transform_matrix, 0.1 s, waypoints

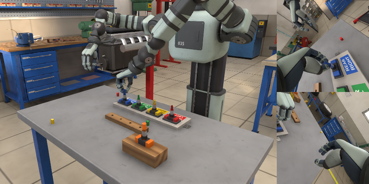R 430 -349 154, 0 1 -100, 97 26 0, 22, tips 12 22 104, 20 56 105, 5 57 105, -8 34 55. L 410 -144 78, 1 -7 -100, -33 94 -7, 3, tips 14 -31 104, 20 -48 105, 5 -46 104, -8 -36 47. Base. Camera 1074 538 411, -70 -63 -34, -67 74 0
right matrix: -0.257 0.967 -0.004 0.430 0.967 0.257 0.007 -0.349 0.007 -0.002 -1.000 0.154; gripper: 0.022; thumb: 0.012 0.022 0.104; index: 0.020 0.056 0.105; middle: 0.005 0.057 0.105; ring: -0.008 0.034 0.055
left matrix: -0.943 -0.334 0.010 0.410 -0.334 0.940 -0.070 -0.144 0.014 -0.069 -0.998 0.078; gripper: 0.003; thumb: 0.014 -0.031 0.104; index: 0.020 -0.048 0.105; middle: 0.005 -0.046 0.104; ring: -0.008 -0.036 0.047
base: 0.000 0.000 0.000

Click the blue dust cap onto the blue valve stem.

right matrix: -0.248 0.969 -0.003 0.431 0.969 0.248 0.007 -0.349 0.007 -0.002 -1.000 0.154; ring: -0.009 0.034 0.054
left matrix: -0.943 -0.334 -0.004 0.410 -0.333 0.942 -0.051 -0.143 0.020 -0.047 -0.999 0.072; gripper: 0.000; thumb: 0.016 -0.048 0.097; index: 0.018 -0.037 0.100; middle: 0.005 -0.040 0.101; ring: -0.008 -0.035 0.047
base: 0.001 0.000 0.001
